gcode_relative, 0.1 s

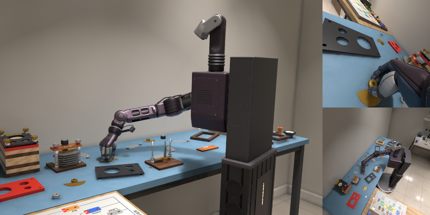R 498 162 14, 0 0 -100, -14 99 -1, 18, tips 13 23 105, 20 53 106, 6 54 105, -9 34 54, -18 33 49. Base. Camera -517 1033 455, 63 -77 -15, -77 -63 1

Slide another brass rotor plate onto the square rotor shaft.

G91 G1 X0.0 Y0.0 Z0.0 A0.0 B0.0 C0.0 S2.9
